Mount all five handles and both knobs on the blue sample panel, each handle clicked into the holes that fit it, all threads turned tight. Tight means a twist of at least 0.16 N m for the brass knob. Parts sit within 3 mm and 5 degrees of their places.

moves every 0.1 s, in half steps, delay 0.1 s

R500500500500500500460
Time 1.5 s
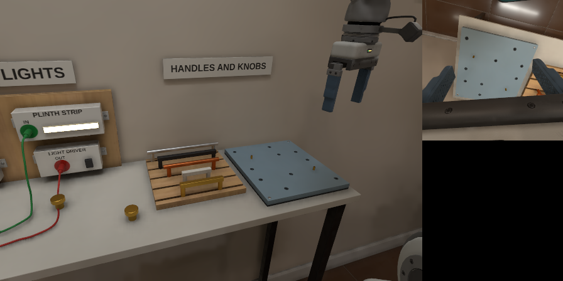C526 R571542386500600500420500440110e567460296

R484506500500492500460
R461514500500480500460
R431524499500464500460
R408532499500450500460
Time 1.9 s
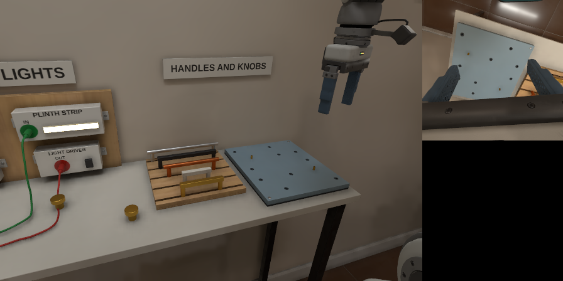C526 R566544386500600500426500433091e567460296

R393538500500442500460
R387540499499440502460
R387540499499440502463
R387540499501440503500
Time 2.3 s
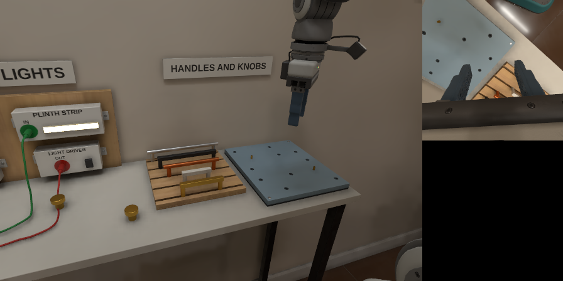C526 R544552385501600500459500409055e565460300

R387540499502440501500
R389540500500440500500
R391538501499440502500
R393538500499442502500
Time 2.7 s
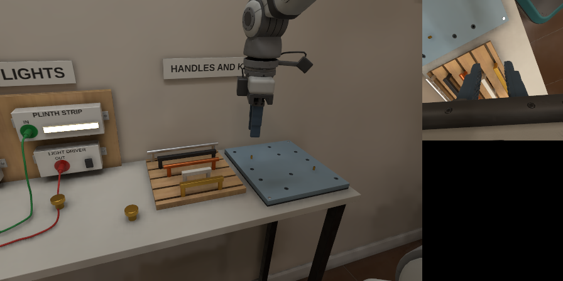C526 R521560385501600500500500400032e559461308

R409532500501454503500
R436522499501466503500
R465512500501480503500
hold
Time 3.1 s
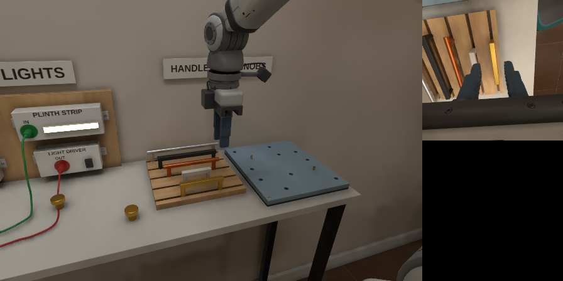C526 R505566385500600500530500405032e551464316

R497500501
hold
hold
hold
R490520497
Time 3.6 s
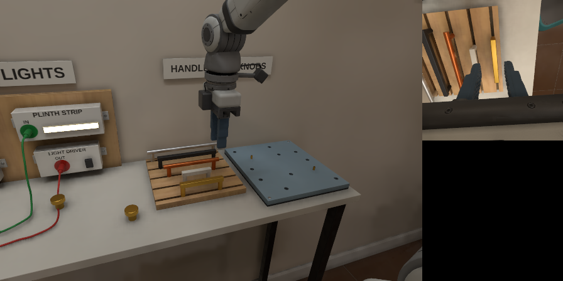C526 R504566385500600500532500405032e550464316

R480544491
R467570485
R462584485498500499500
R468584488
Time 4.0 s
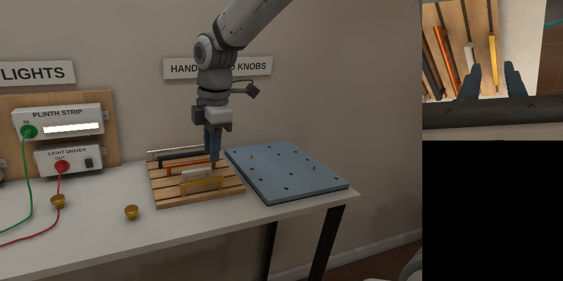C526 R499576383500600500532500405032e546466319

R477574491500498500500
R490558494
R498544496
R500526500
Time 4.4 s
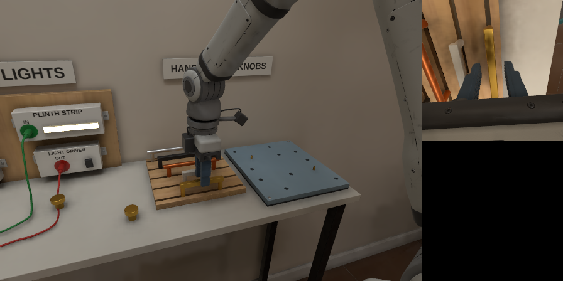C526 R495591381500600500533500406032e539470327

hold
hold
R500498500500500500468
hold
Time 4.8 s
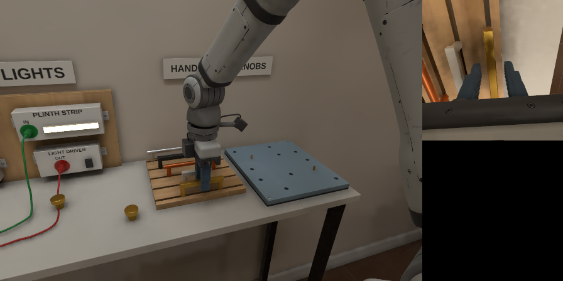C526 R495593381500600500533500405032e537471328

hold
hold
hold
hold
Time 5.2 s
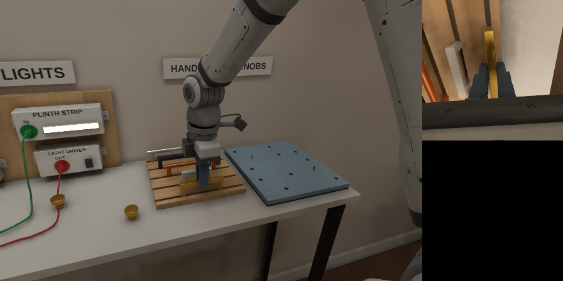C526 R495593381500600500533500406011e537471328

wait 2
R500476500
R502448501
R518422506
R539418513
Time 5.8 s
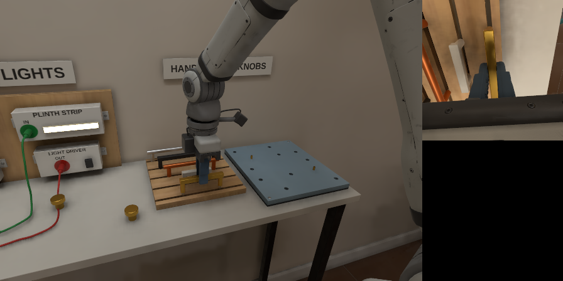C526 R495588381500600500533500405011e539470326

R566440525
R590472532
R603494537
R608500538
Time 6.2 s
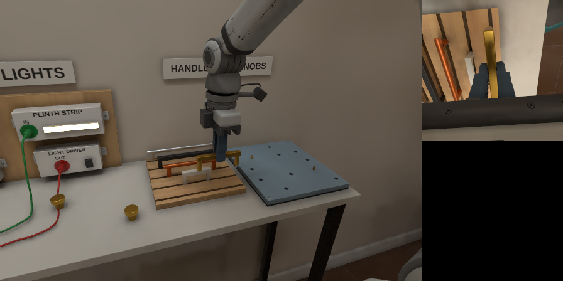C526 R508576386500600500533500405011e548466321

R608502538
R606502537
R602502536
R595500535
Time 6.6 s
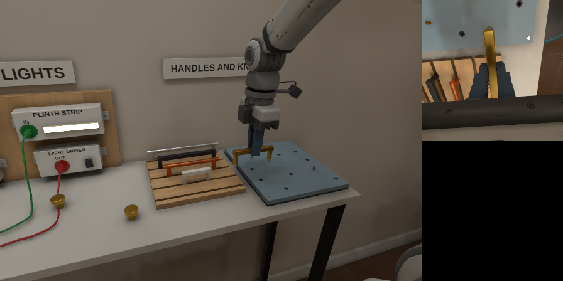C526 R530577394500600499533500405011e556465322

R574500527
R549500519
R523500509
hold
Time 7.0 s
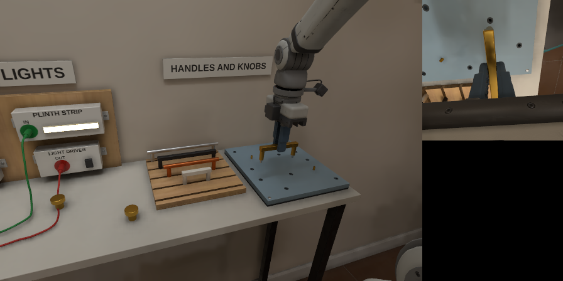C526 R545577400500600500533500405011e560466325

hold
hold
R498518499502500501500
R499536497
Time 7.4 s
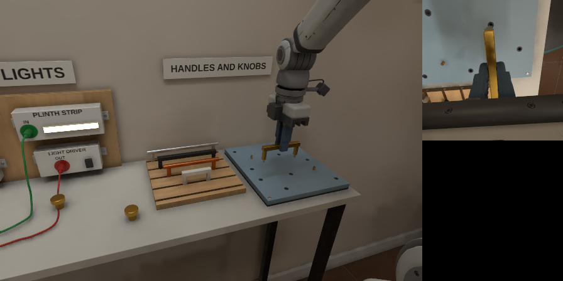C526 R546577400500600500533500406011e560466325

R499550497
R498552499
R498542499
R500526500
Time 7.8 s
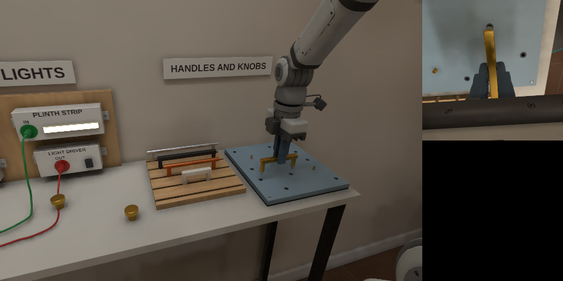C526 R546587399500600500533500406011e559468330

R501516498
R501514498
R500514500
R500514500
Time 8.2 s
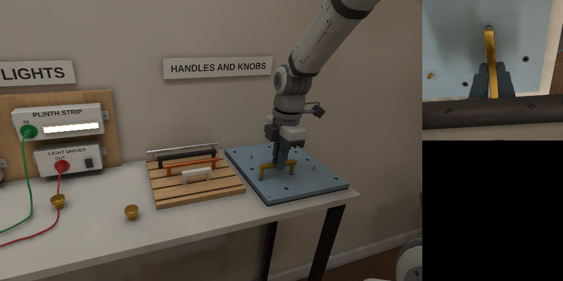C526 R546591400500600501533501405011e559469332

R500510500
hold
hold
R500506500
R500512500
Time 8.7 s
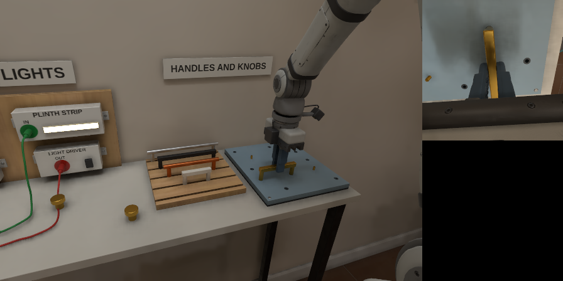C526 R546592400500600500533500405011e559470334

R500516500
R500520500
hold
hold
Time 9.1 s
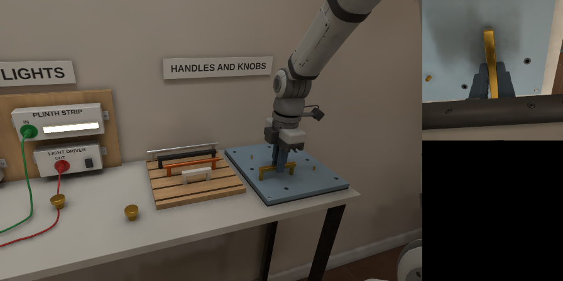C526 R546593400500600501533501406011e559470334

hold
R501512498
R501506498
R501500498
R501496498
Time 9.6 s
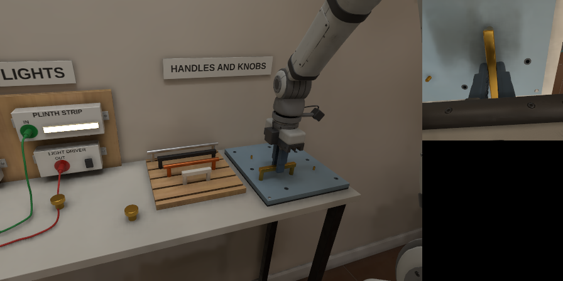C526 R546593400500600501533501405011e559470334

R501494498
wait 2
R501498498500502500510
R501500498
hold
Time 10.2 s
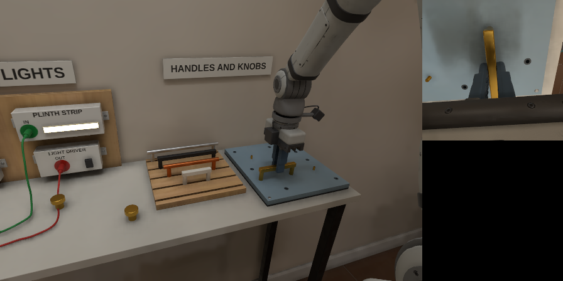C526 R546593400500600501532501405011e559470334

R500500500
hold
R500496500500500500511
R500476500
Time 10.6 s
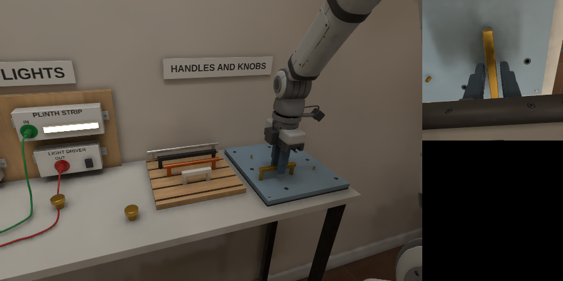C526 R546593400500600501532501405021e559470334

R496452500
R476436498
R450436494
R423456492
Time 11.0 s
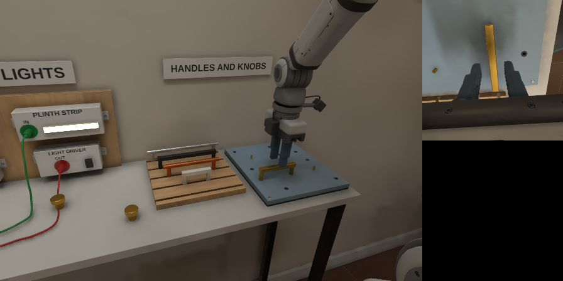C526 R544585399500600501532501405032e559467329

R407478489
R397490490
R395492489
R398492489
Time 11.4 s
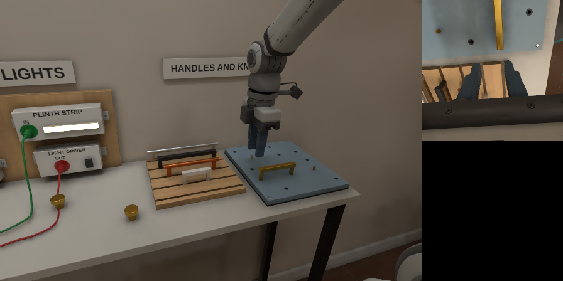C526 R526578397500600501532501405032e553467326

R400494488
R404494490
R410492491
R432494493497500501500
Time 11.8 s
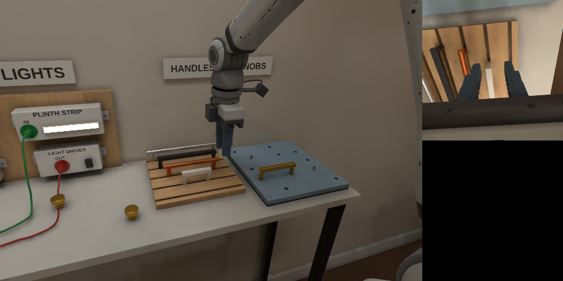C526 R506577395500600501532501405032e546469327

R456496495
R480498498
R494498499
hold
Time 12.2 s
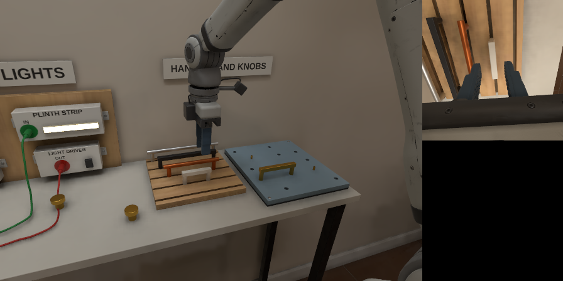C526 R495576394500600500532500405032e541470328

hold
R492522498
R485546494
R482564494
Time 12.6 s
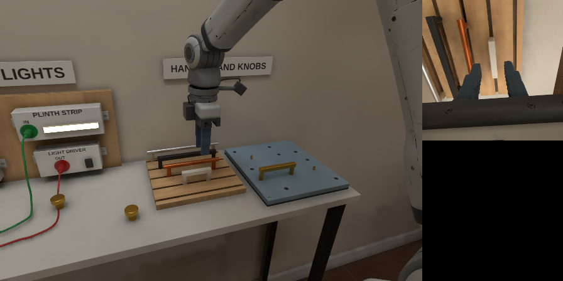C526 R495577393500600500532500405032e540471329

R486566496
R493558496
R497546498
R500526500
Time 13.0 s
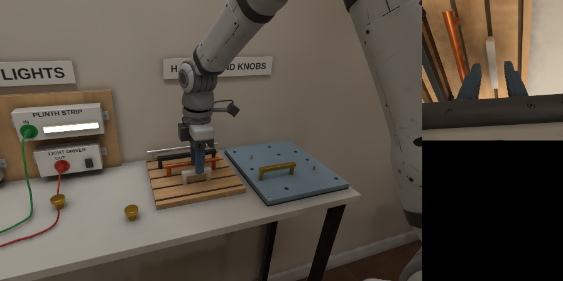C526 R492590393500600499532499405032e535475334

R500508500
hold
R500498500503498499468
R500500500
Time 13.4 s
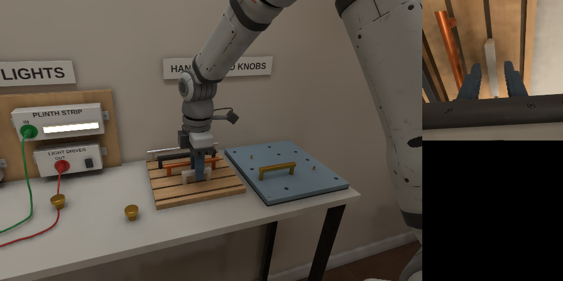C526 R492593392500600500532500405032e534476335

R500500500500500500500
hold
hold
hold
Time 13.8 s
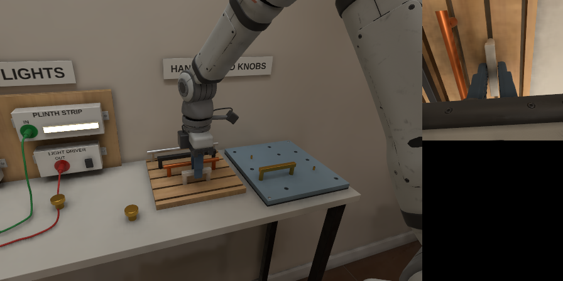C526 R492593393500600500532500405012e534476335

hold
hold
R500476500
R502448501
R517424507
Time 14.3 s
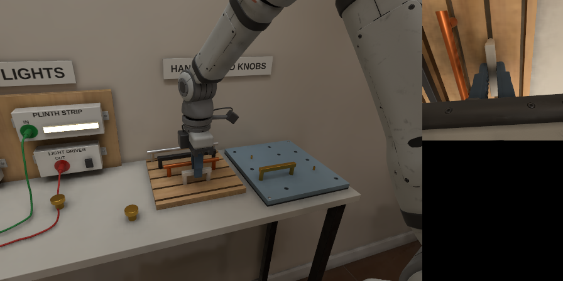C526 R492592393500600500532500405011e535475334

R536418518
R562440536
R585472550
R595494556
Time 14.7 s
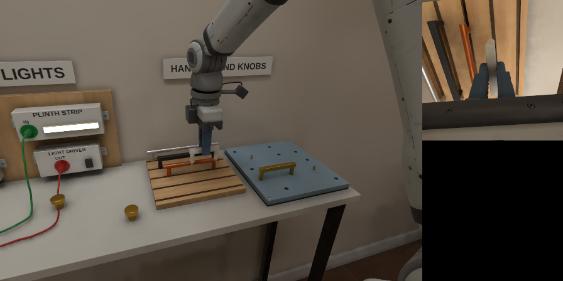C526 R498577396500600500532500405011e542471330

R597498557
R598498555
R599500556
R598500558
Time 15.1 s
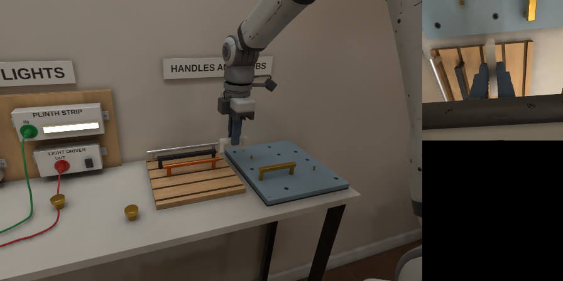C526 R518576408500600500532500405011e549471334

R597500557
R597500557503500499500
R597500557
R597500557
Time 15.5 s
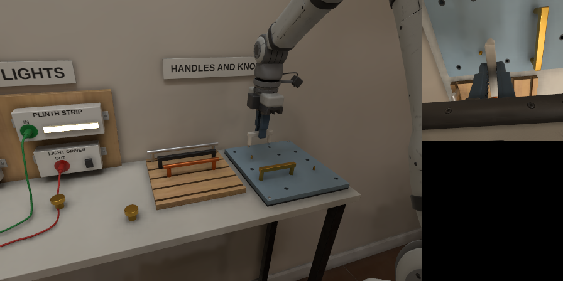C526 R538576420500600500532500405011e556473340

R594504553
R586522548
R571542541
R543550525
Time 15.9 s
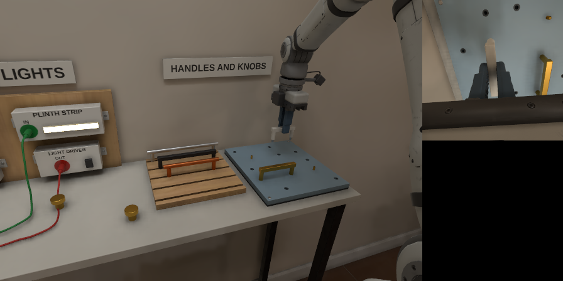C526 R557578431500600501532501405011e563478348

R519544511
R503526499
hold
hold
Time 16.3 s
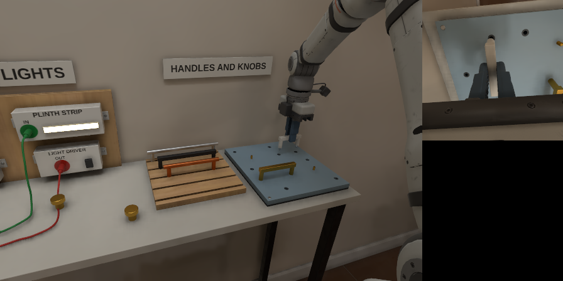C526 R563587435500600501532501405011e565482354

R500498500
R500500500
R500508500
R500516500
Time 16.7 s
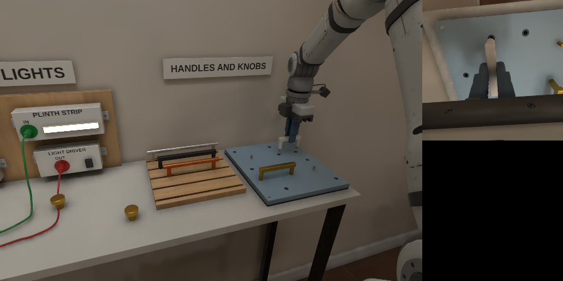C526 R563587435500600501532501405011e565482354

R500518500
R500514500
R500514500
R500514500
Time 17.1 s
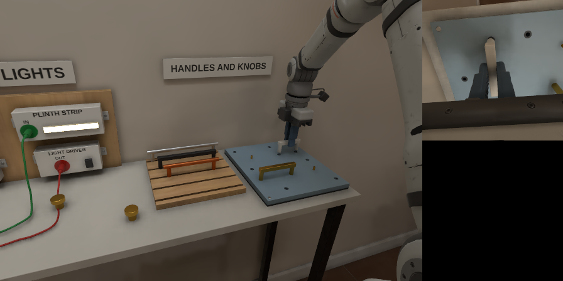C526 R563591435500600501532501405011e565483355

hold
R500504500
hold
hold
R500506500
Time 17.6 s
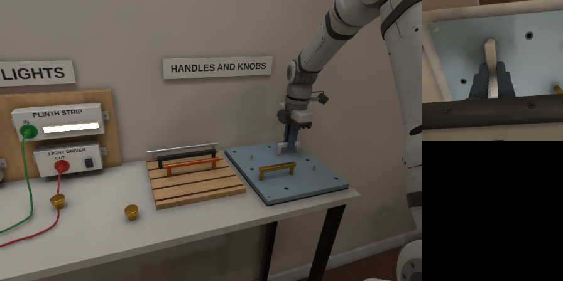C526 R563592435500600501532501405011e565484356

R500514500
R500520500
R500524500
R500526500
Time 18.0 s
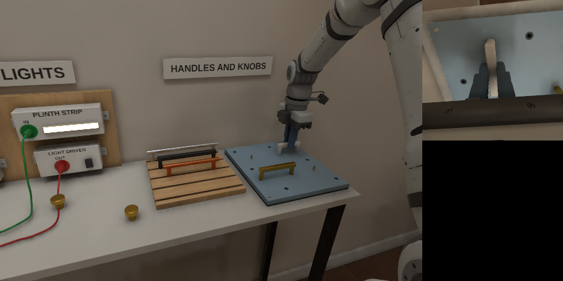C526 R563592435500600501532501405011e565484356

hold
hold
R500514500
R500506500
R500500500
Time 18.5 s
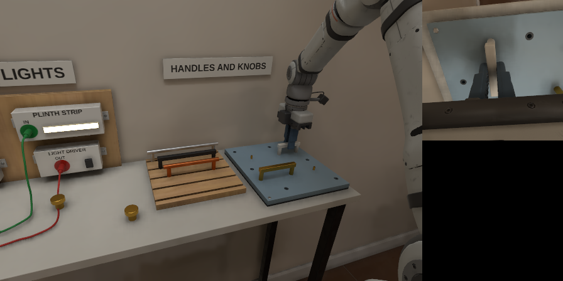C526 R563593435500600501532501405011e565484356

R500494500
hold
hold
R500496500500500500510
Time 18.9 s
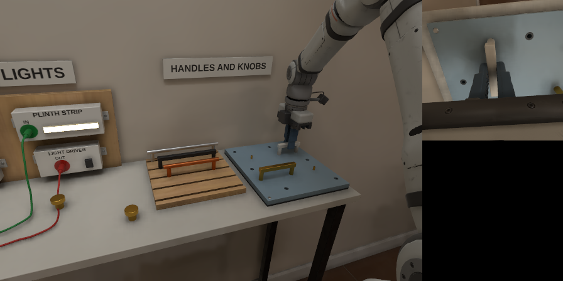C526 R563593435500600501532501405011e565484356

R500498500
hold
hold
hold
R500498500500500500511
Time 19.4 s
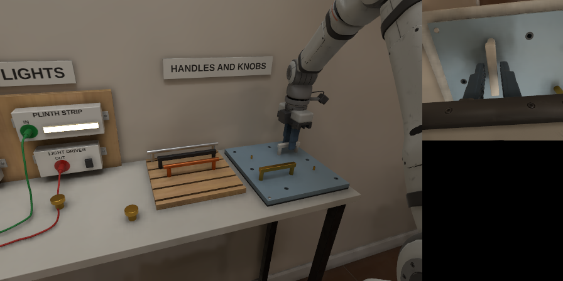C526 R563592435500600501532501405021e565484356

R498474499
R493446496
R470432485
R439440474502500501500
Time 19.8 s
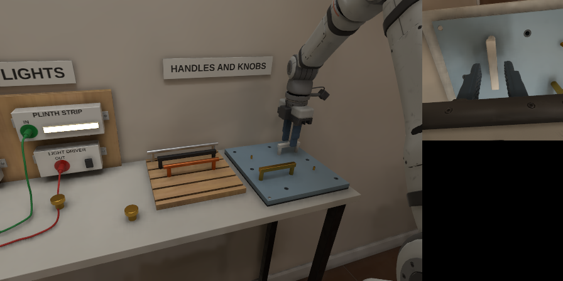C526 R563587434500600501532501405032e565482354

R413462463502500501500
R400482458502500501500
R395492454502500501500
R395494454503500502500
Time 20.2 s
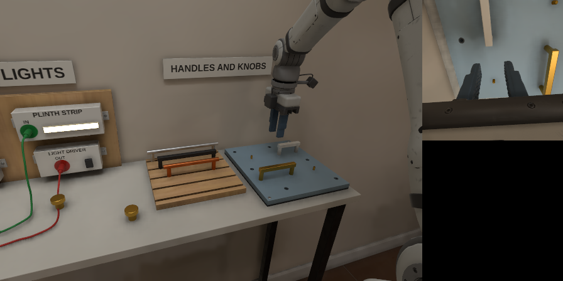C526 R547578427500600503532503405032e559476345

R395494454
R395494454
R395494454502500501500
R395492454503500502500
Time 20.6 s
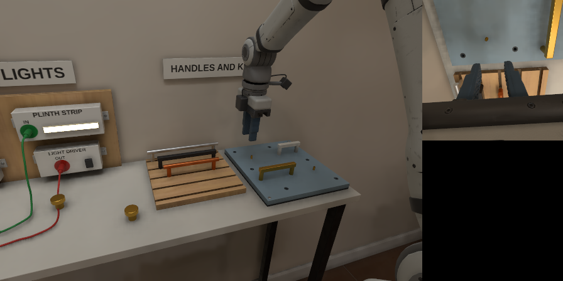C526 R525577418499600504532504405032e551473339

R399492455
R405494461
R428496469502500501500
R452498479
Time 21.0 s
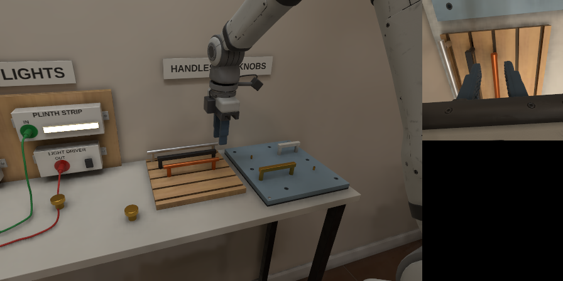C526 R504576409499600506532506406032e544472334

R478498490
R492500498
hold
hold
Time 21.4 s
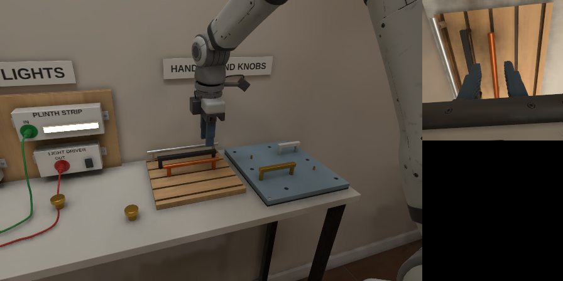C526 R498576406498600507532507406032e541472333

R482518494
R464538490
R453558489
R457566491
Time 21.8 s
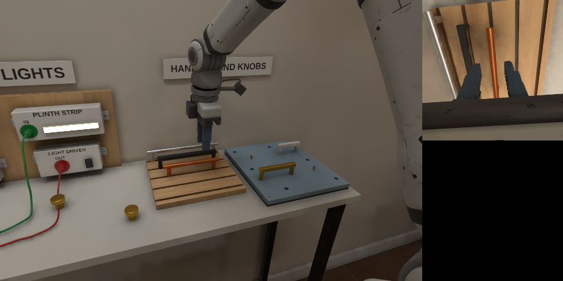C526 R494579405498600507532507406032e539474334

R472562493
R487550499
R497528501
hold
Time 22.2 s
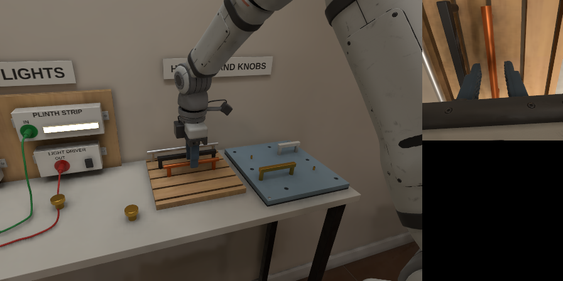C526 R488592404498600507532507406032e533479339

R500500500
R500498500499500502468
hold
hold
